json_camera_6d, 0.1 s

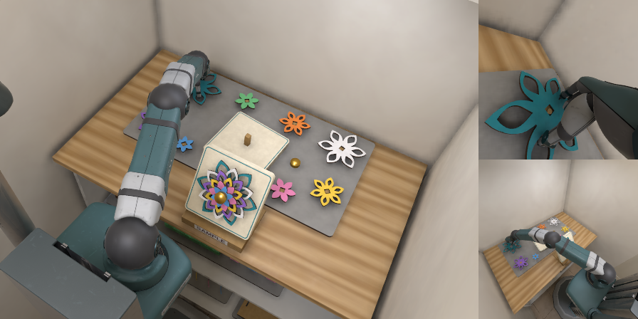R -140 -270 1650, 0 59 81, 6 -81 59, 59, tips 15 -4 124, 15 97 126, 6 43 74. Base. Camera 1209, 7 -59 -81
{"arm": {"position": [-0.140, -0.270, 1.650], "rotation": [-0.998, -0.049, 0.037, 0.062, -0.808, 0.586], "gripper": 0.059, "thumb": [0.015, -0.004, 0.124], "index": [0.015, 0.097, 0.126], "middle": [0.006, 0.043, 0.074]}, "base": [0.000, 0.000, 0.000]}

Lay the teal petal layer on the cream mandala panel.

{"arm": {"position": [-0.140, -0.270, 1.650], "rotation": [-0.998, -0.049, 0.038, 0.062, -0.808, 0.586], "gripper": 0.042, "thumb": [0.016, 0.008, 0.126], "index": [0.015, 0.090, 0.127], "middle": [0.006, 0.043, 0.072]}, "base": [0.000, 0.000, 0.000]}
